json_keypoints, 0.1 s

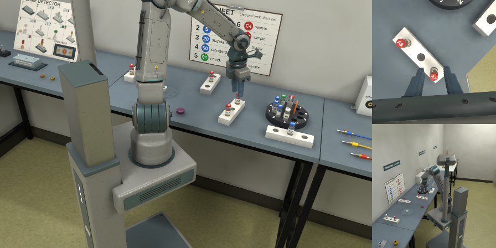R 480 38 987, 14 -3 -99, -19 -98 0, 35. Base. Camera -390 -806 1651, 49 66 -57, 82 -57 5
{"arm": {"points": [463.4, 40.9, 1105.9, 485.7, 64.3, 987.2, 475.2, 10.7, 987.2]}, "base": [0.0, 0.0, 0.000]}

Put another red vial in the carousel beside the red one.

{"arm": {"points": [437.4, 49.0, 1077.0, 459.1, 72.1, 958.1, 448.5, 18.5, 958.3]}}
